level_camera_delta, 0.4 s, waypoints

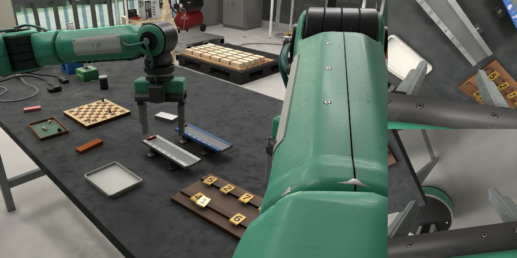R 135 298 363, 0 100 0, 58 0 -81, 110. L -81 384 794, 1 99 -10, 99 -2 -16, 77. Camera 1297, -1 44 90, 100 2 0

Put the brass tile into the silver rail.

R500500500500500500500 L537513438494445498486
